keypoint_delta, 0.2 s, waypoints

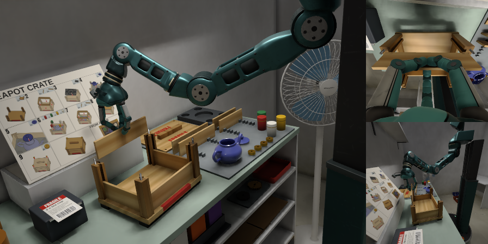R -248 402 988, 7 100 -5, 92 -4 39, 4, tips 0 -8 149, 7 4 149, -14 8 152. Base. Camera 619, -4 37 93, 99 11 0

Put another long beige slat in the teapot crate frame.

R504509505495498492487500489t500506497i491495494m514492492 B500500500
